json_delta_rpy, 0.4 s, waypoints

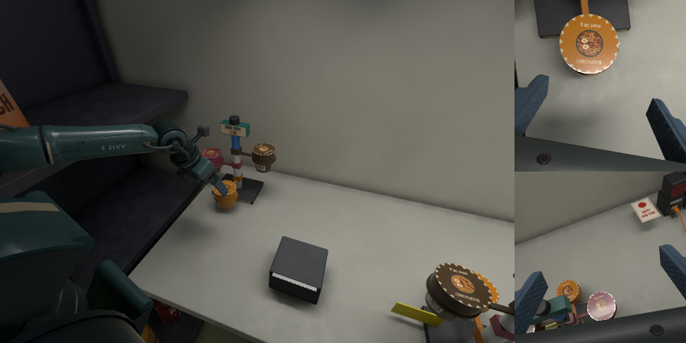R 474 -351 1296, 82 7 -57, 8 -100 0, 110. L 456 462 1003, 43 -4 -90, -8 -100 1, 96. Base. Head 35 36. Camera 101 50 1431, 66 46 -59, 57 -82 0

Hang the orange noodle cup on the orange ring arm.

{"right": {"position": {"x": 0.3, "y": 0.0, "z": 0.0}}, "left": {"position": {"x": -40.0, "y": -16.4, "z": 33.3}, "rotation": {"roll": -0.1, "pitch": 0.2, "yaw": -0.1}}, "base": {"forward": 0.0, "left": 0.1, "turn_left": 0.0}}
